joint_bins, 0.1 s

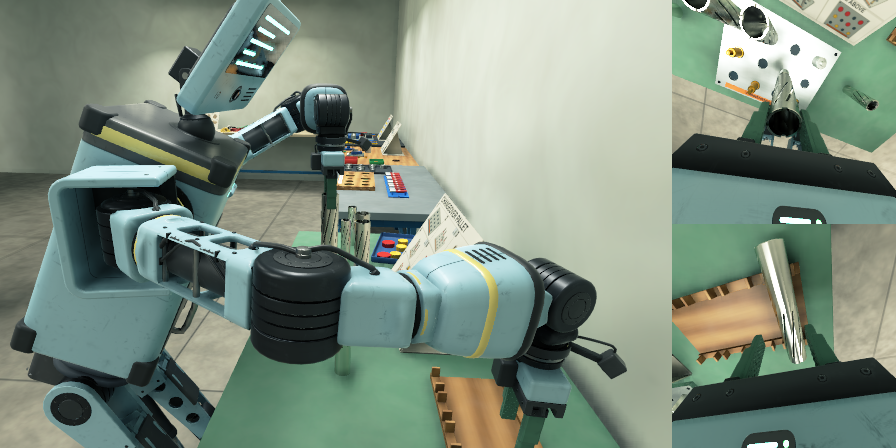R joints 115 51 -96 66 -84 87 -155, 582 -437 106, -5 5 -100, -20 -98 -4, 57. L joints 143 30 -92 116 118 -92 86, 377 95 295, 0 1 -100, 3 -100 -1, 40. Torso joints 428. Base. Camera 278 -885 542, 11 95 -29, 99 -11 2

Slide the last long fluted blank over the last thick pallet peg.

127 130 128 130 125 124 127 131 128 128 128 128 128 128 128 1 128 128 128 128
